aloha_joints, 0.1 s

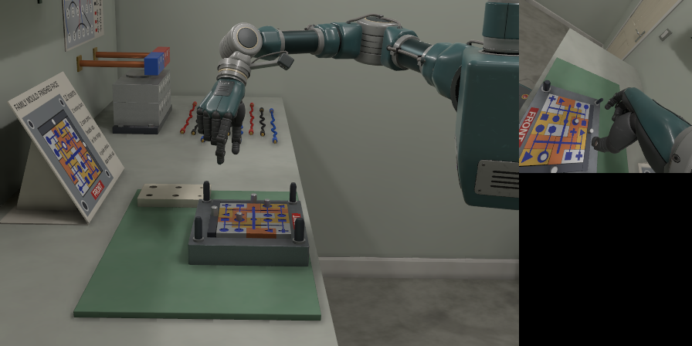R joints 102 53 -99 95 125 -64 -50, 526 -122 1042, -1 1 -100, 9 100 1, 41, tips 15 8 124, 15 85 125, 6 43 74, -10 40 66, -21 39 60. Torso joints 697. Base. Camera 162 1100 1382, 23 -93 -29, -97 -24 2
[1.774, 0.919, -1.732, 1.657, 2.183, -1.110, -0.871, 0.42, 0.015, 0.008, 0.124, 0.015, 0.085, 0.125, 0.006, 0.043, 0.074, -0.010, 0.040, 0.066, -0.021, 0.039, 0.060, 0.697, 0.000, 0.000, 0.000]

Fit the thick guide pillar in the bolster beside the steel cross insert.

[1.771, 0.919, -1.732, 1.653, 2.177, -1.108, -0.875, 0.42, 0.015, 0.008, 0.124, 0.015, 0.086, 0.125, 0.007, 0.044, 0.073, -0.010, 0.040, 0.066, -0.021, 0.039, 0.060, 0.697, 0.000, 0.000, 0.000]
